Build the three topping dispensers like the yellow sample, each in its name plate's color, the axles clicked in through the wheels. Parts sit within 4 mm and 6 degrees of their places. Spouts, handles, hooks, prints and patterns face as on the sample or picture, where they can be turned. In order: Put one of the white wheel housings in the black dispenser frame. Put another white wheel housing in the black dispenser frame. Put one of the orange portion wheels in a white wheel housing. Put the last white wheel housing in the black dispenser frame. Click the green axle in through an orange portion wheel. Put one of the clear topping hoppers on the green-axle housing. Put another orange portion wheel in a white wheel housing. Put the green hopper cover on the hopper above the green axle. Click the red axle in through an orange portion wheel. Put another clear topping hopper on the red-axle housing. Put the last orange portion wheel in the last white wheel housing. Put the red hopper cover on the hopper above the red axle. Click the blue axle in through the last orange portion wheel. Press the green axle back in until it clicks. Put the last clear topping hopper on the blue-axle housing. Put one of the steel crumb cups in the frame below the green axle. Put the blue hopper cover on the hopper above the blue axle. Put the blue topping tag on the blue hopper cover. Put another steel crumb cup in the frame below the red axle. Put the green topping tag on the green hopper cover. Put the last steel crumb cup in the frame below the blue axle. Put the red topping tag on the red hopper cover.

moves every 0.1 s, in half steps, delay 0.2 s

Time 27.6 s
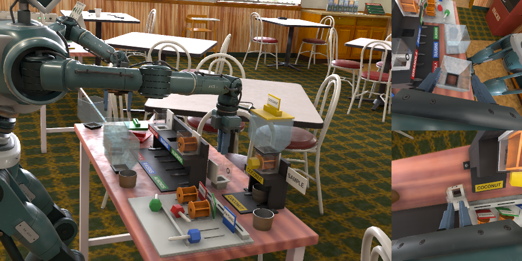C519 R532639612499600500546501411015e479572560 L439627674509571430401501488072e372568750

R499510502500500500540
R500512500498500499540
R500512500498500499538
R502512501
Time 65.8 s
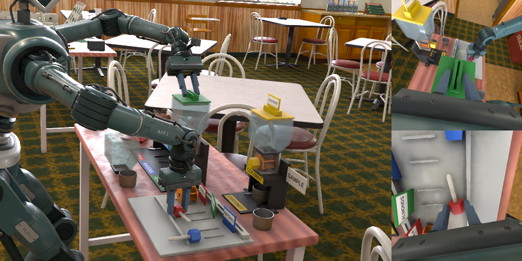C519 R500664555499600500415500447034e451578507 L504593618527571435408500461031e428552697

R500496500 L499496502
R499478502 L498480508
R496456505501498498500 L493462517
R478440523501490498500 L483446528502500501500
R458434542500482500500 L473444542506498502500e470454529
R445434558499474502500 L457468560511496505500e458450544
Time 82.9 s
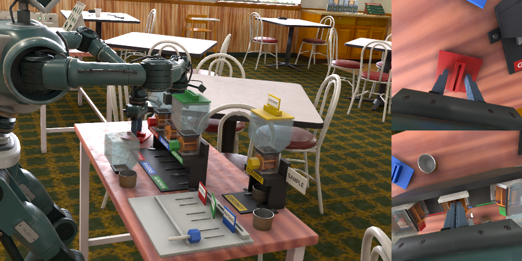C519 R492632646500600501540501408002e479570572 L454663712501600500473500404039e393577743

R500500500
hold
hold
R500488500 L500488500
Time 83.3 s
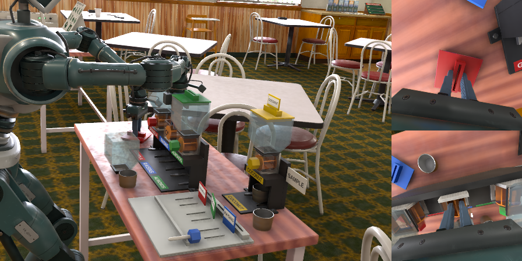C519 R492632646500600501540501408013e479570572 L454663712501600500473500404018e393577743

R500468500 L500466500
R494442498 L499438496500502500500
R485422493501498496500 L498414487500506500500
R467416484504494493500 L496398478500510500500e491452502
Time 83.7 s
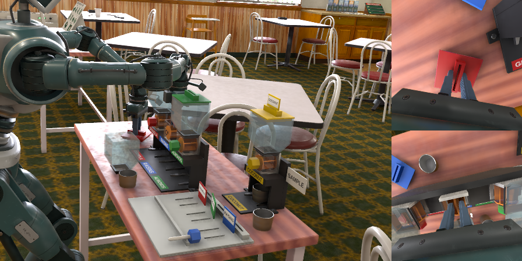C519 R492626646500600501540501408013e479568571 L453657712501600500473500404018e391574744

R449420474505490491500 L494392473502512501500e492448500
R439438454 L494392473501512502500e492450498
R435462430498500501500 L494392473499512502500e493452496
R442488409495508511500 L494390471499514502500
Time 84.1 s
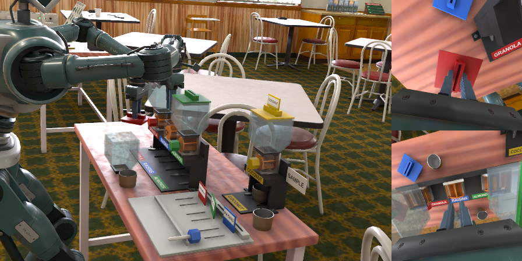C519 R482610641505600504544501410013e478560564 L452635707501600501465501406018e389564744

R450508397492514520500 L495390469500514500500
R457520393490520526500e481512411 L495390469500514500500
R462528392489522528500e475518409 L494390471500514500500
R466532391489522528500 L499390468500516500500
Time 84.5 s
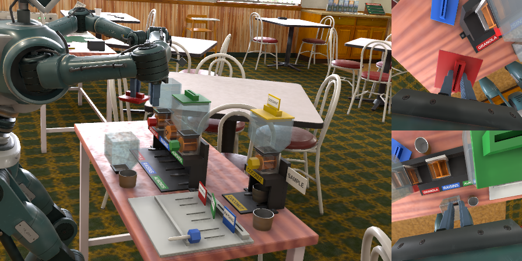C519 R471610620494600499536501407013e475560546 L451612701501600500456501410018e388554742

R468534392489522530500 L507394464500518500500
R476534394491520529500 L521406458500524500500
R488534396494516525500 L539422455500532500500e547458456
R504536397496512520500 L554444452500538500500
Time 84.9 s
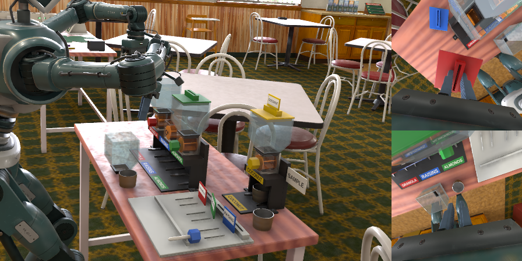C519 R465616601476597495522501403013e467567527 L451592695501600500446501416018e391545737

R520540399495506515500 L566466453500540500500
R535542404497502510500 L570486454500540500500
R547540408499498504500 L574496456500538500500
R554540410498496499500 L574504456501538498500
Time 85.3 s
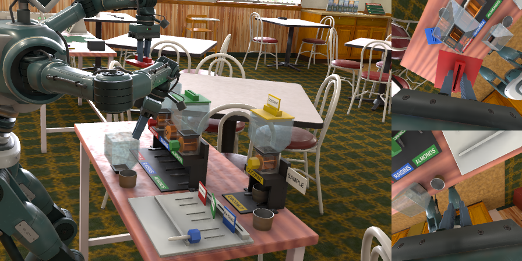C519 R468625578462592495515501401013e456572512 L464581683500600500423500436018e404541726

R562540414499492498500 L573512457501538498500
R567540418499490496500 L558524467501530498500
R571540419500490494500 L532540483501518498500
R574538422500490492500 L512540495
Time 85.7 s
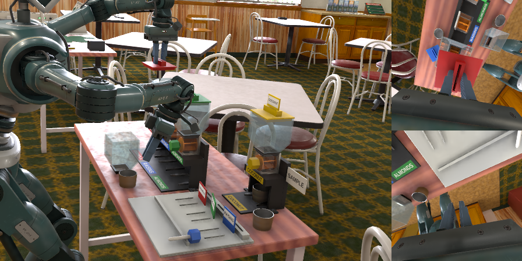C519 R478632561463593494519501402013e450574507 L477583675500600500410500456018e417544714

R575538426500488492500
R575538425502486492500e510500507
R575538425503488490500e516498509
R576536427501488490500 L498500499
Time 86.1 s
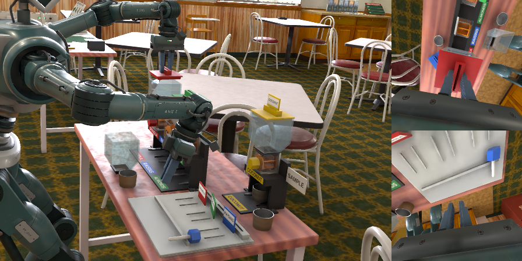C519 R495641543468594492528501404013e451576507 L480589674501600500408501461018e418546714

R575536431501488490500
R567532439502488492500
R552526451502492494500
R534516471502494494500
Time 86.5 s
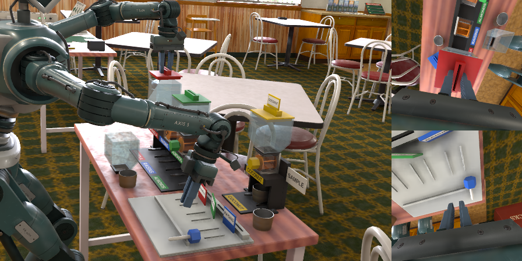C519 R509648529474596491534500406013e455577511 L480589674501600500408501461018e418546714

R516506488
R506500500
R501500502498500499500
hold
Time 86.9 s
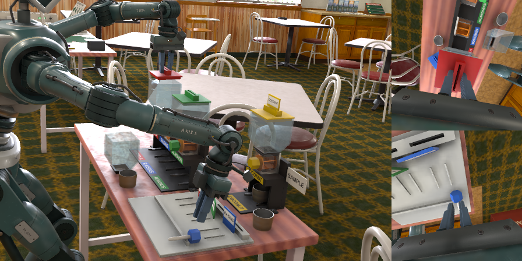C519 R515651523477597491538500407013e457578513 L480589674501600501408501461018e418546714

hold
R500506500500500500538 L502510501
R500514500 L501518502499500502500
R498518501500502500500 L501520502
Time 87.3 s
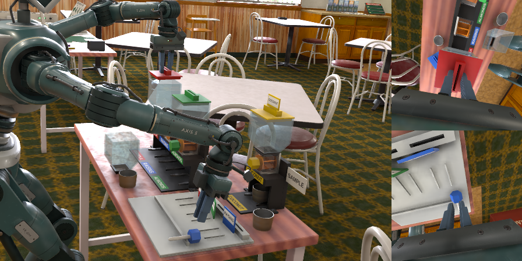C519 R515651523477597490538500407016e457578513 L480589674501600500408501461018e418546714

R498520501 L502516501
R496520499 L500516500
R497522497 L500516500
R496528499 L500512500
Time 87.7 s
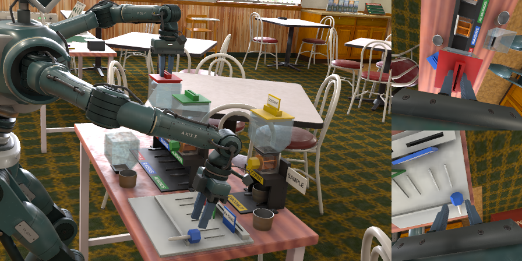C519 R514655523476597490537500407047e457579514 L480593674500600500408500461018e418548714

R496532499
R496536499
R496534499 L500500500500500500500
R498522499
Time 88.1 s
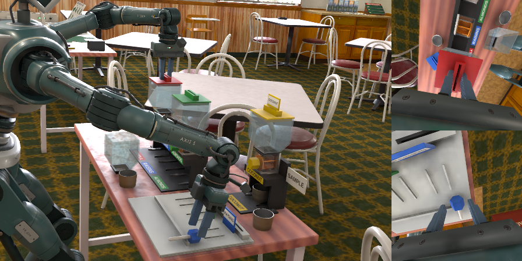C519 R513661523476597490537500407051e458581514 L480595674500600500408500460018e418549715

hold
R500500500
hold
R500500500500500500460 L500500500500500500513
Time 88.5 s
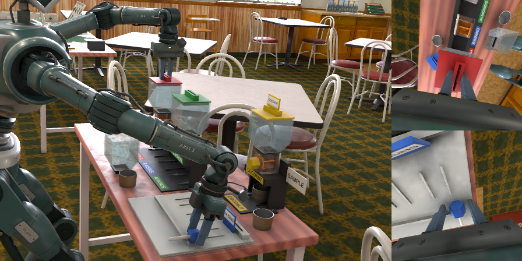C519 R513665523476597490537500407051e458582515 L480595674500600500408500460018e418549715

R500500500500500500460
R500500500500500500464
hold
hold
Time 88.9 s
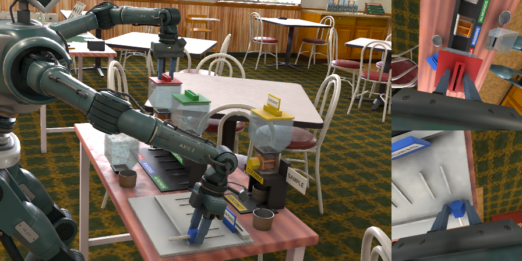C519 R513665523476597490537500407034e458582515 L480595674500600500408500460031e418549715

hold
R500496500 L500496500
R498478499 L500478500
R497458503500498500500 L498456501e494474492
R489450515500486500500 L490440514496500499500
R479456529500472500500 L480438532493498496500
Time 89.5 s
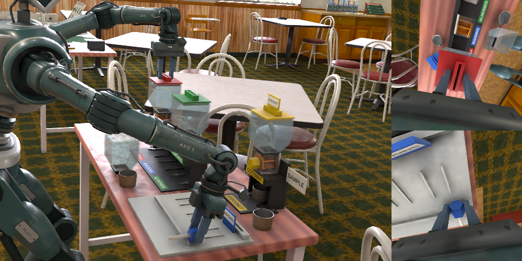C519 R513661523477597490538500407034e457581513 L480590674500600500408500461031e418547714

R474466538500464500500 L465466560489498495500
R471476541500462500500 L453498578483498493500
R471482541499462502500 L449524587481496492500
R471484541499462502500 L447538586481496492500
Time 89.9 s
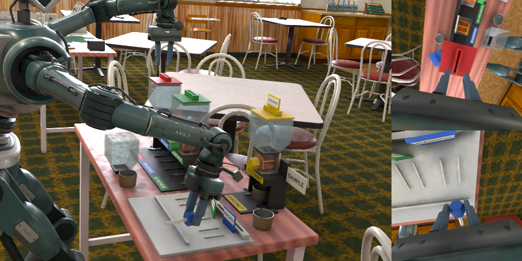C519 R508654529480597486555499417034e453578509 L475582683503600494408500460031e408546725

R471484541502460501500 L452554577485498493500
R471484541502460501500e494488492 L458564569487498494500
R471482541500462500500 L468558551489498495500
R473482542500462500500 L478544537493498496500
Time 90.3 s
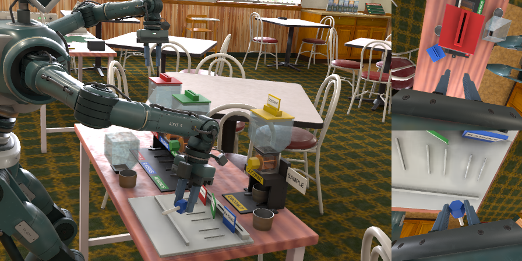C519 R501650539485597480579500439034e451576508 L464593702510598481409501457031e391556741

R471484541500462500500 L488524519496500499500
R473484542500462500500
R471484541499462502500
R471484541499462502500
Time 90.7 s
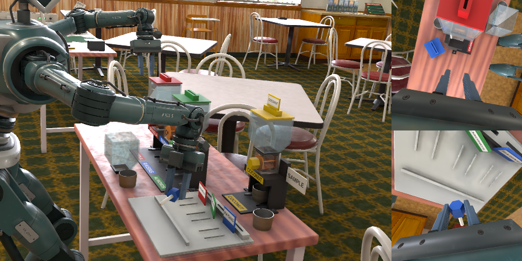C519 R495646548491597477593499463034e450576507 L461599707511597477410501457031e385560745

R472484544502462501500
R472482544500462500500
R470482543500462500500
R471484541499462502500
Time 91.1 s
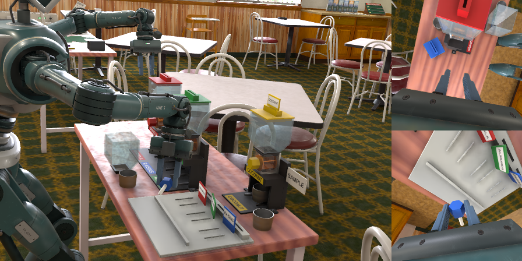C519 R489642557498597475600499490034e451575508 L461599707511597477410500457031e385560745

R471484541499462502500
R472484544500462500500
R472482546502460501500
R472482544502462501500
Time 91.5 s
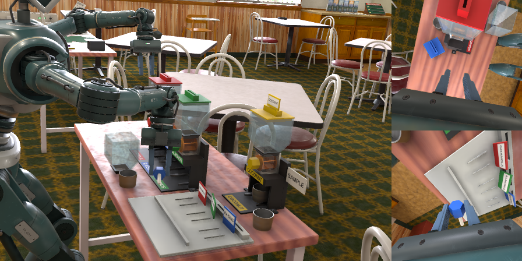C519 R484639565504597475599500515034e454575510 L461599707511597477410500457031e385560745

R470484543500462500500e519488518 Le500500500
R472484544500462500500
R472480544499462502500
R472476544499462502500
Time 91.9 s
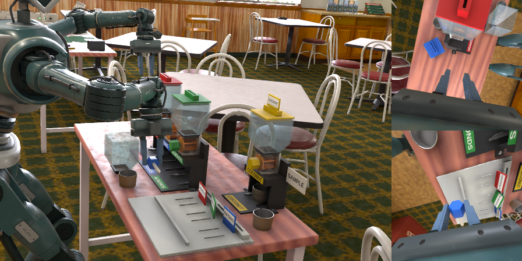C519 R477635575512597478589499545034e457573514 L461599707511597477410500457031e385560745

R473472546500460500500
R475468549500460500500
R477464547500462500500
R479462548500462500500
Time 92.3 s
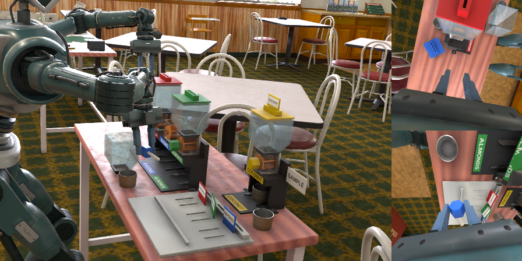C519 R471629585517597482573500569034e463571520 L461599707511597477410500457031e385560745

R479460548500462500500
R479458550502462501500
R479456548502462501500e518470539
R479456548499462502500e519466541 Le496492499
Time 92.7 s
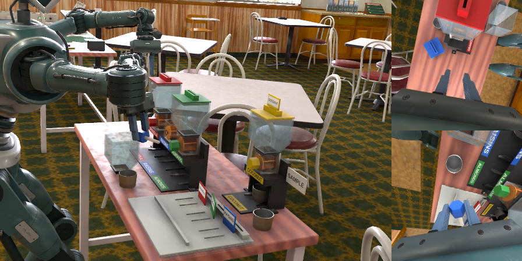C519 R467621595522597488551499586034e468567527 L461599707511597477410500457031e385560745

R481458551500462500500
R482464551500462500500
R486478552500462500500
R490496555500460500500
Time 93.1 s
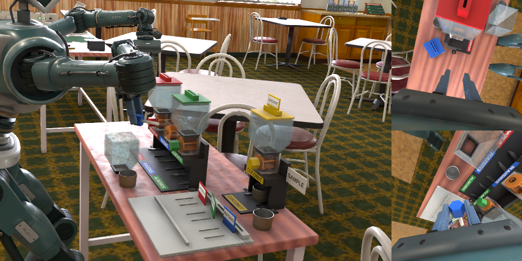C519 R463612605524597494525500597034e472561536 L461599707511597477410500457031e385559744

R495516557502460501500
R501534559502462501500
R509556561500462500500
R512572564500462500500
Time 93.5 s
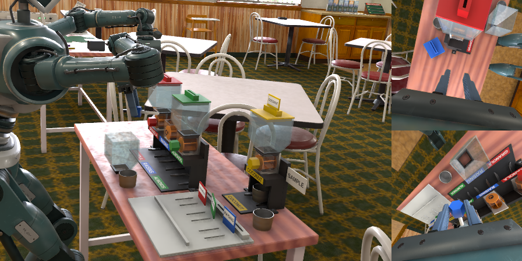C519 R461615617525597501497499600034e475562546 L461599707511597477410500457031e385559744

R514582563500462500500e514540544
R515584561502464501500e510540543
R512570550502470499500
R508552536502478499500
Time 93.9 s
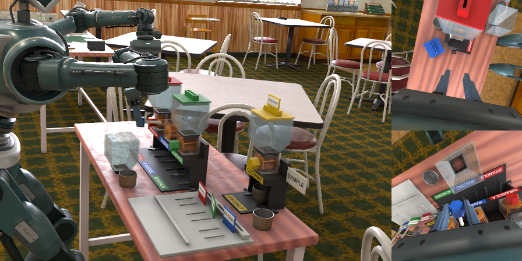C519 R464629628523597507473500596034e478570556 L461599707511597477410500457031e385559744

R505530518 L500502500
R503510505500496500500
R500500500
hold
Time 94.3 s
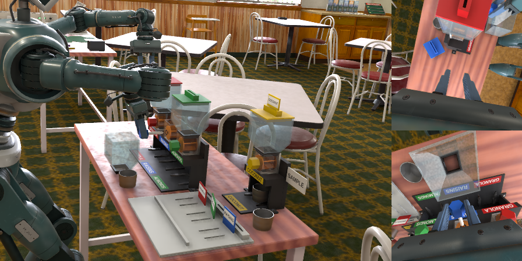C519 R465638635522597511460499592034e479574559 L461599707511597477410500457031e385558744

hold
hold
R510500503500502500500
R519500506
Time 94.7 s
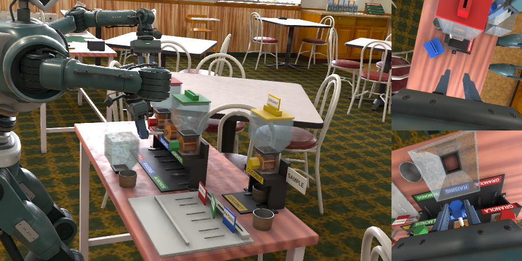C519 R465638635522597511460499592034e479574559 L461599707511597477410500457031e385558744

R522500509
R522500509
R528500513
R529500513
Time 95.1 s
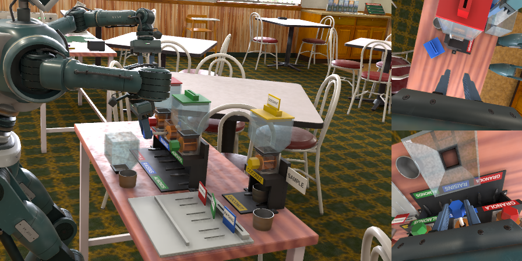C519 R470638637522597511461499592034e479574559 L461599707511597477410500457031e385558744

R520498510
R507498504
hold
hold
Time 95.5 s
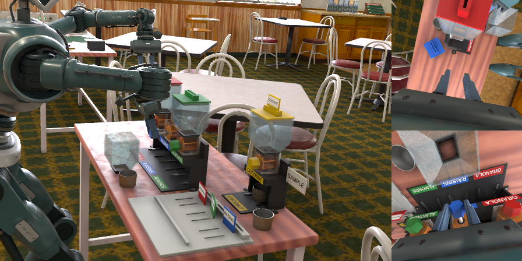C519 R474638639522597511461499592034e479574560 L461599707511597477410500457031e385558744

R511500505
R524500509
R531500514
R533500514
R535500515
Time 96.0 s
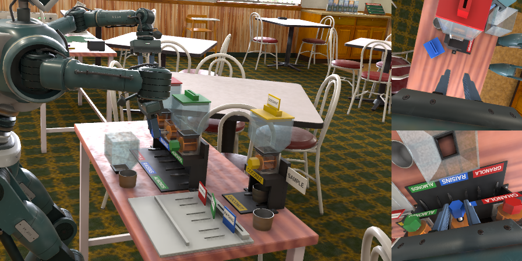C519 R478638640522597511461499592034e479574561 L461599707511597477410500457031e385558744

R535500515
R539500516
R543502517
R524502509
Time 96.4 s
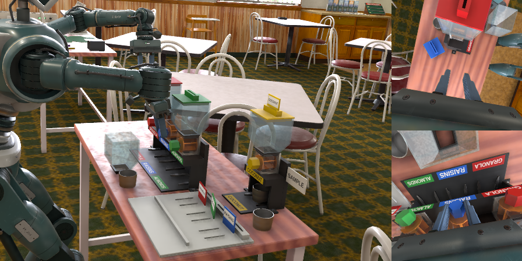C519 R482638642520597510460499592034e479574563 L460599706512597477410501457031e385558744

R510500503
R495500496
R481500492
R480500492
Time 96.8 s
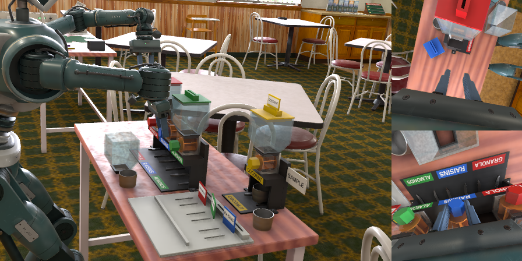C519 R482638642521597510460499592034e479574563 L461599707511597477410500457031e385558745

hold
hold
hold
hold
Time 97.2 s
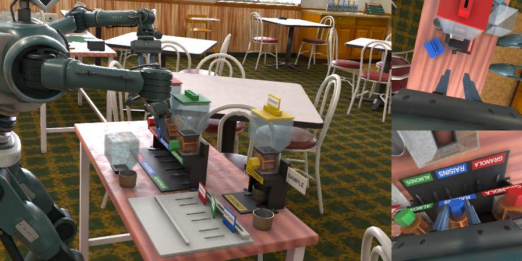C519 R481638642524596512461499592034e479574562 L461599707511597477410500457031e385558745

R474502488
R460502481e500494494
R456500480
R461502484
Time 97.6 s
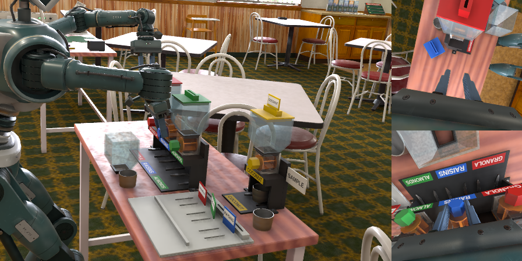C519 R478638641523597511460499592034e479574561 L461599707511597477410500457031e385558744

R462504482
R462502482
R463502485
R469504486
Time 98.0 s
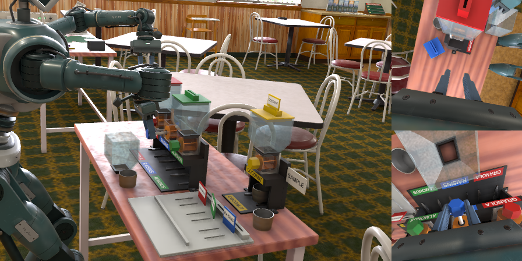C519 R470638637523597511461499592034e479574559 L461599707511597477410500457031e385558744

R481502492
hold
R500500500
hold
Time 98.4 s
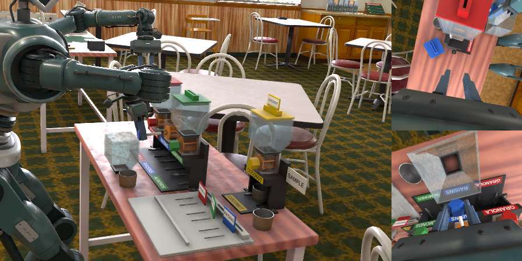C519 R465639635522597511461499592034e479575559 L461599707511597477410500457031e385558744

R502500501
R507498504499500502500
R517496507499500504500
R520496510
R520496508499500502500
